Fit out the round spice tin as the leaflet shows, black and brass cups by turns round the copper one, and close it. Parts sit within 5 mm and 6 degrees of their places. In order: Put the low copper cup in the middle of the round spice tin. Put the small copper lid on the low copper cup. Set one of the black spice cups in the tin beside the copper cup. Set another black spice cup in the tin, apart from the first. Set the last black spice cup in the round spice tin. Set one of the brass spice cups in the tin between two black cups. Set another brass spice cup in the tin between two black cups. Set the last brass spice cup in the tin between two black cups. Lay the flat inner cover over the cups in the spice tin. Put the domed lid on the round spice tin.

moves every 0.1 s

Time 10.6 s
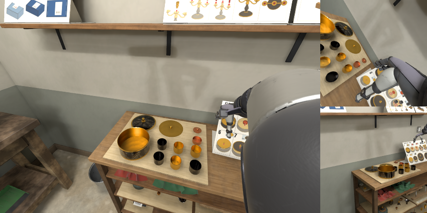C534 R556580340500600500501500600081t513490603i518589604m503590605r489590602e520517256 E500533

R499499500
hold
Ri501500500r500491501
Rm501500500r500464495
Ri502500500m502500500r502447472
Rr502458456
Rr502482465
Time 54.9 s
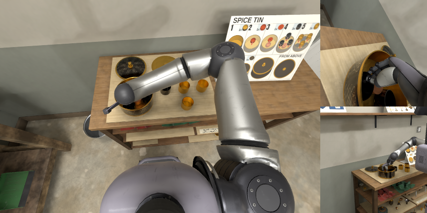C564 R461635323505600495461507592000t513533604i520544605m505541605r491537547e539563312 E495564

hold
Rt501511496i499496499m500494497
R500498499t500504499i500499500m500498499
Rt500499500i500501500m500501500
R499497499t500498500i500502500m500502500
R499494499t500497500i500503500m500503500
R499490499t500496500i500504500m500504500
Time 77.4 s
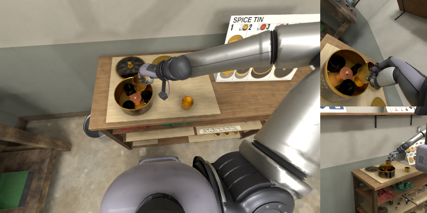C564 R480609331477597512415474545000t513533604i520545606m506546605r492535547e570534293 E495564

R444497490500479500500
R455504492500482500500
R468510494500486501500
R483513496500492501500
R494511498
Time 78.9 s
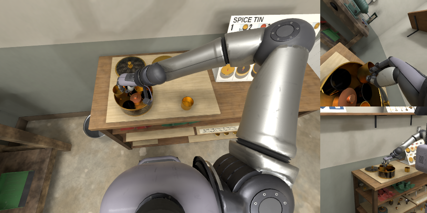C564 R461619327472595512407470520000t513533604i520545606m506546605r492535547e558547305 E495564

R498518499e507525506
R499517499e504523505
R499519499e503524505
R500522500e501526505
R500524500e501526504
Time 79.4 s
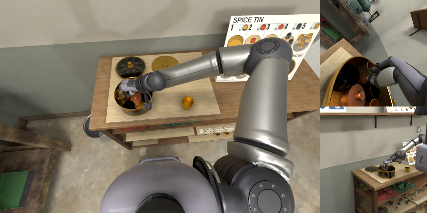C564 R461628327472595512407470520000t513533604i520545606m506546605r492535547e559558308 E495564

R499521499e501523503
R499516499e500518502
R499509499e500511501
Re501506500
hold
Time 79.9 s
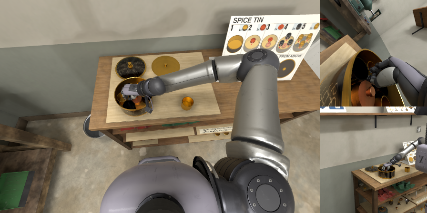C564 R461635327472595512407470520000t513533604i520545606m506546605r492535547e560565309 E495564

hold
hold
R499499499t500507498i499496498m499496499r500501500
R499498500t500502499i500499499m500499499r500501500
R500497500t500499500i500501500m500501500r500499500
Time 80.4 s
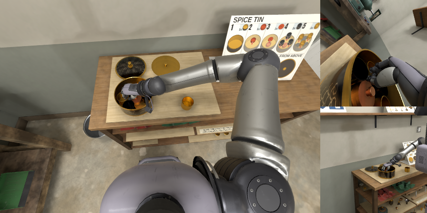C564 R461634327472595512407470520000t513533604i520545606m505546605r492536547e560564309 E495564

R500496500t500498500i500502501m500502500r500499500
R500494499t500497500i500503500m500503500
R499490499t500496500i500504500m500504500
R499481499t500497500i500506500r500500502
R501472499m500502500r500499504
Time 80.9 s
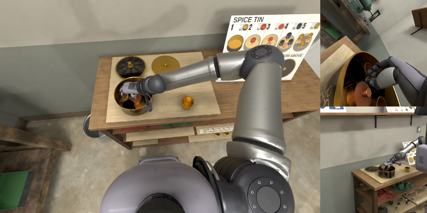C564 R461631327472595512407469520010t513528604i520550606m506551605r492535548e560561308 E495564

R509466499500503499500i500502500r500499505
R519464499498506498500t500499500r500499505
R535471500496511495500r500500504e521459478
R547481500494516494500e527465474
R557493500493519492500e533476472
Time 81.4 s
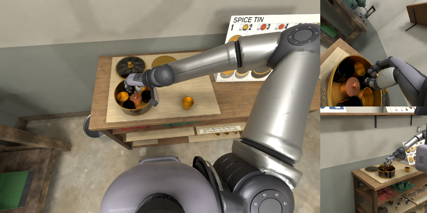C564 R472618327477597512409474532012t513527604i520552606m506552605r492534555e566545301 E495564

R562501500493521492500e533483471
R564506500493521492500e532487470
R564507500492521492500e530487468
R564508500492521491500
R565508501492521491500
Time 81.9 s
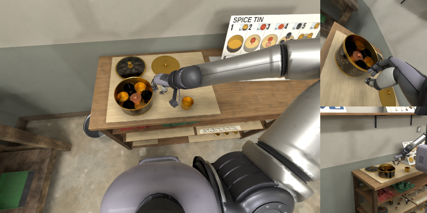C564 R500620328490599506421489561012t513527604i520552606m506552605r492534555e581538288 E495564

R564509501493520492500e523491468
R562511501494518492500e521495470
R551514500494516493500e517502479
R538517500495514493500
R521516501
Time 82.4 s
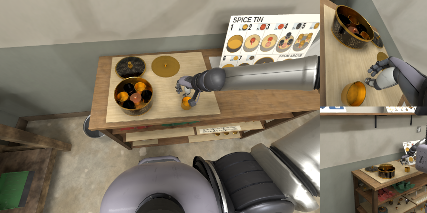C564 R524625328501600497440503580012t513527604i520552606m506552605r492534555e589538277 E495564

R509513501
hold
R500503500500501499500
hold
hold
